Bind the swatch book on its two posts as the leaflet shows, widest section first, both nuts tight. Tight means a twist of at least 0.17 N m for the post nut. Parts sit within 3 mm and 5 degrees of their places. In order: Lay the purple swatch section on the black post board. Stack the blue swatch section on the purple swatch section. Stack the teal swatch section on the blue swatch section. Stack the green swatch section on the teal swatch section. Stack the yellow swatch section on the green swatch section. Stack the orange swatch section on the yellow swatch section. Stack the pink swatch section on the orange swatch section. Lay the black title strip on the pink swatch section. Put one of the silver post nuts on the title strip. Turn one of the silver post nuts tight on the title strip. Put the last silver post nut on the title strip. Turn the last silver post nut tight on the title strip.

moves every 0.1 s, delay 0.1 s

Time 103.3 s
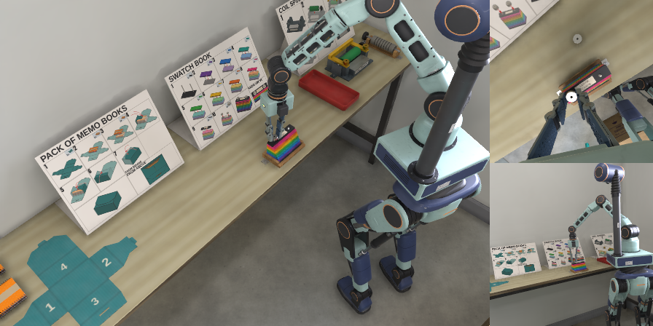C550 R526799536500600500589500545023e594673543

R500502501500535500500
R501501500500535500500
R502500499500535500500
R501500499499535500500
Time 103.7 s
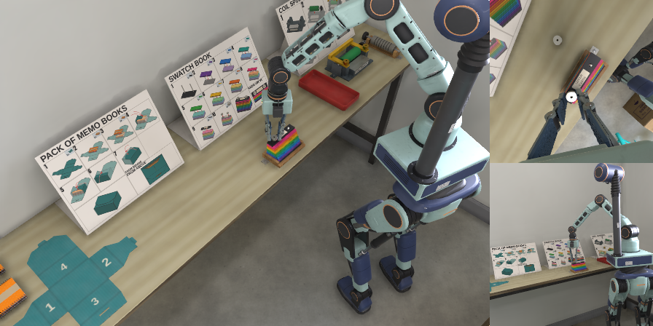C550 R526800536500600500600500499023e593672539

R500500499499535499500
R499500498500534499500
R499500499500534500500
R499500499500533500500
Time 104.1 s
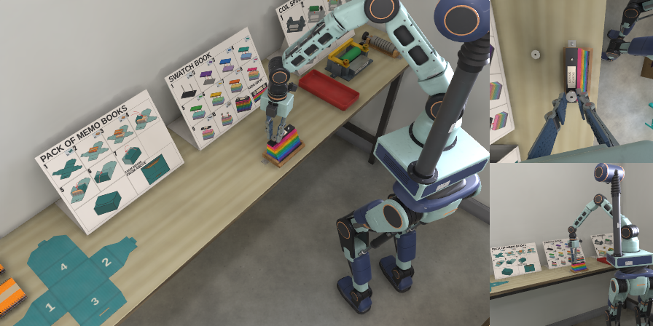C550 R526800536500600500586500448023e592671534

R498500500499534500500
R498500501500534500500
R499500502500534500500
R500500502500535500500
